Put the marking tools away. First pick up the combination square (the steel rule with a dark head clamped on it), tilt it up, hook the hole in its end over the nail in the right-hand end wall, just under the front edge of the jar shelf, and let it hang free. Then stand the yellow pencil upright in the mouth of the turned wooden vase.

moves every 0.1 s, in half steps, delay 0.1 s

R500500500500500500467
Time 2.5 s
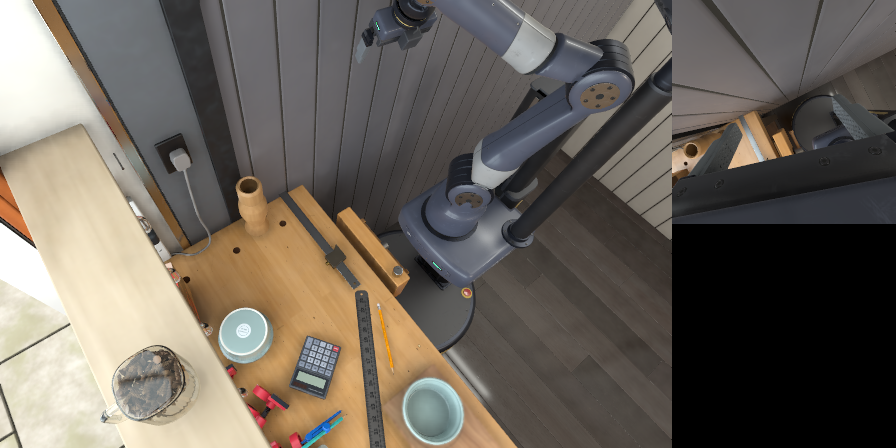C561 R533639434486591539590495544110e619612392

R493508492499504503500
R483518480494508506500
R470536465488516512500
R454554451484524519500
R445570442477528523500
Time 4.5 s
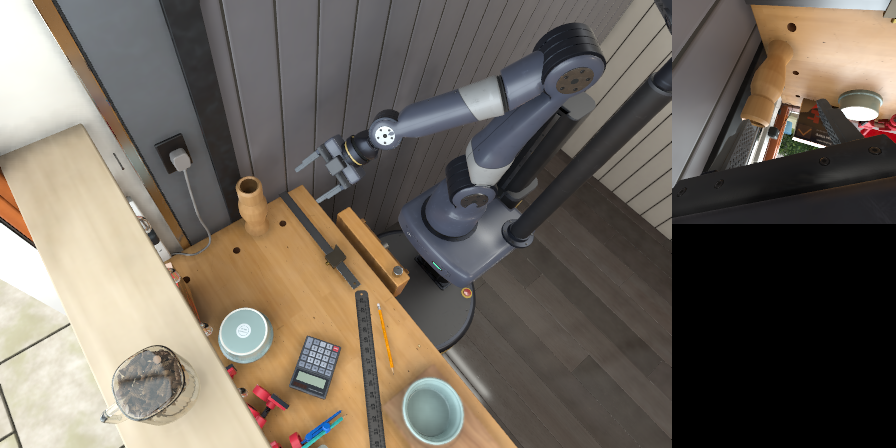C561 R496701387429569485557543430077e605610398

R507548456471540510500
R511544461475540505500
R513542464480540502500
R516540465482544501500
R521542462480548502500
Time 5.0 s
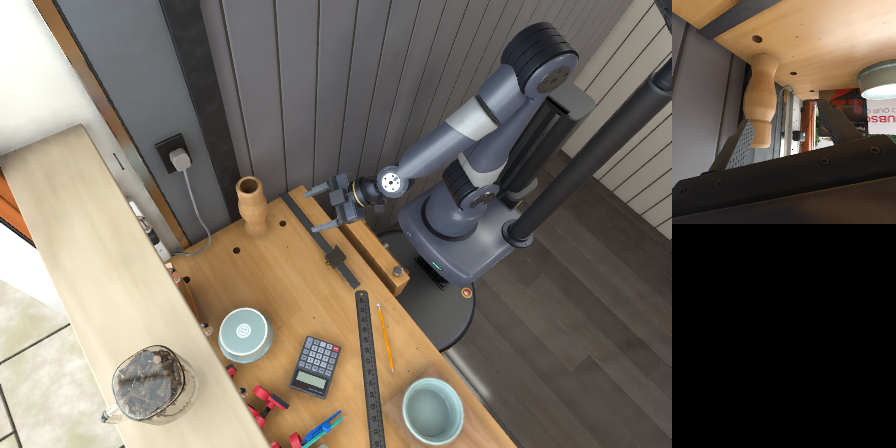C561 R499715375422562502518525405077e589609394

R526540459482548501500
R528536458485550502500
R533534457486550504500
R541534455486550504500
R545532454488550503500
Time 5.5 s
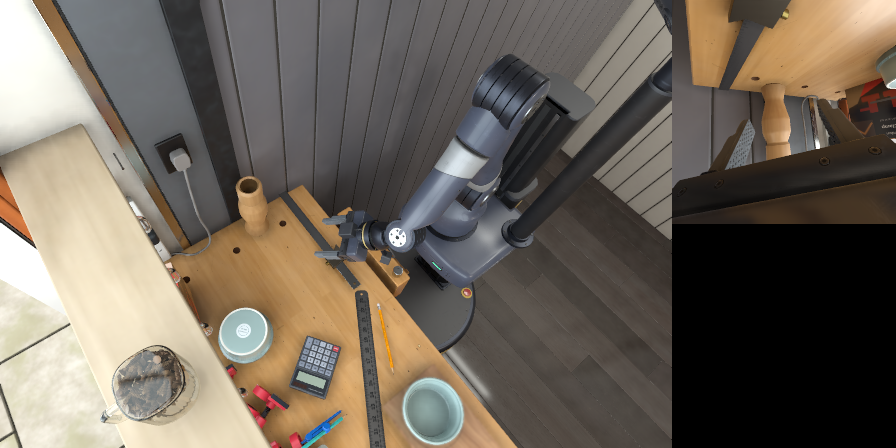C561 R506724365426562527476513404077e578613380

R550532451488552503500
R554534449488552503500
R556534450489550502500
R551532453490546499500
R544528460490540499500
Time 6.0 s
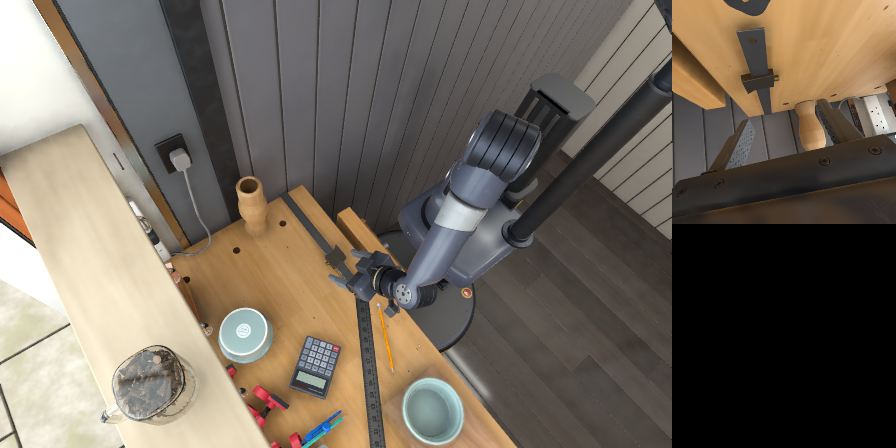C561 R520733351443563553434503425077e574621359

R531520470493532500500
R519512482495522499500
R508504493
hold
R499500503500500500500
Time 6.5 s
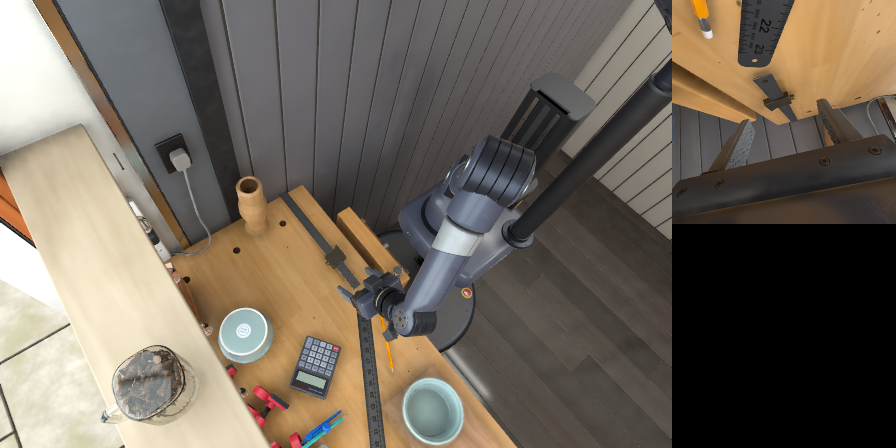C561 R527737345455566560420500440077e572626350

hold
R499500505500500500497
R493506516
R486514532
R478524548
R473530556
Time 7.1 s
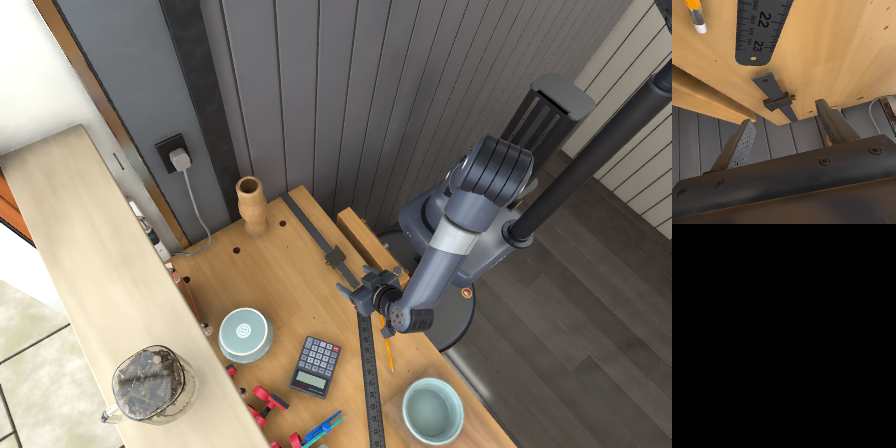C561 R525738348455566560420500441074e571626351

R471532557
R472532554
R476530545
R481526535
R487520524
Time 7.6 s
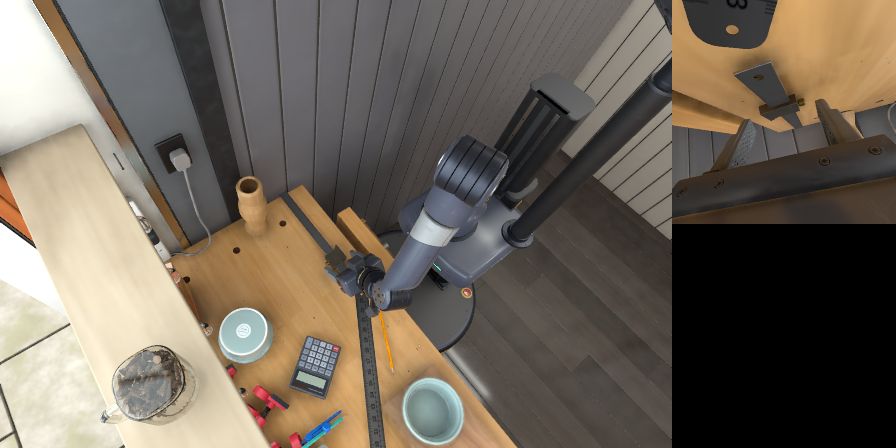C561 R518747362456566560420500441074e562629352

R490514515
R495506508
hold
R499500503500500500460
R499500503500500500460
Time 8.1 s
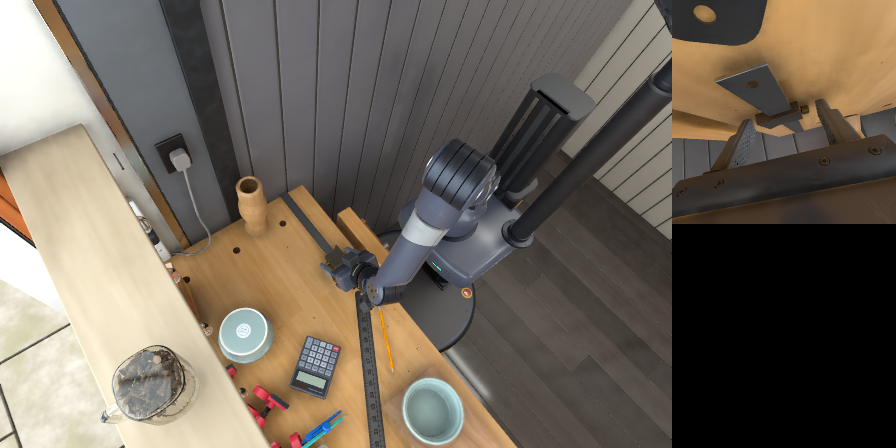C561 R516750365456566560420500441074e559631351

R499500503500500500460
R498500501498500501460
R501500502498500501490
R501500502500498500490
R501500502499500498490
